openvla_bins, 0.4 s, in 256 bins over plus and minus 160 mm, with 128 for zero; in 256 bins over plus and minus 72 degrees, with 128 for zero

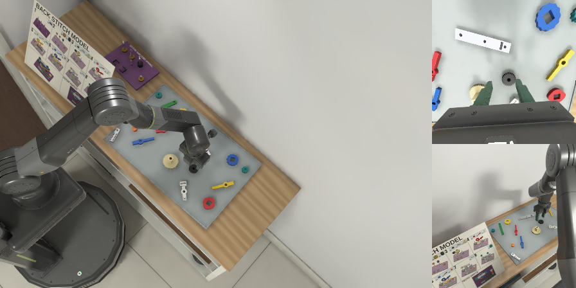R -88 68 1554, -11 37 92, 76 63 -16, 51. Base. Camera 2376, 11 -37 -92

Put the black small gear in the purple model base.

132 142 136 128 128 128 118 128 128 128
